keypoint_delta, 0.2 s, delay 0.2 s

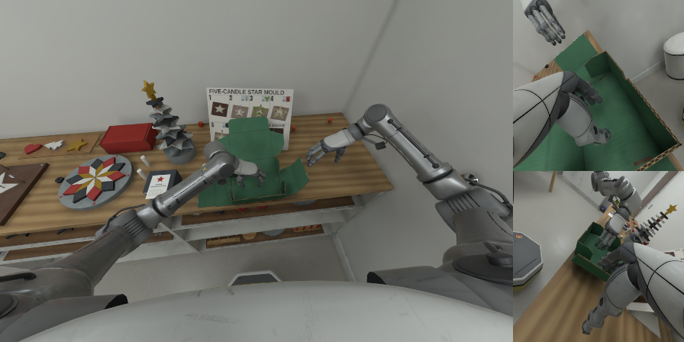R 279 550 450, -8 100 -1, -99 -9 -11, 104, tips 9 -10 133, 25 113 135, 7 112 136, -12 113 131. L -28 644 399, 0 100 1, -98 0 -18, 57, tips 13 -19 134, 24 -89 136, 6 -96 135, -11 -94 131. Base. Head -4 53. Camera 691, 0 81 59, 100 0 0

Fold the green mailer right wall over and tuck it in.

R500500499t501501500i500500500m500500500r500501500 L483447506504500499495500496t500502501i501505500m500507501r500509500 B500500500 E501500
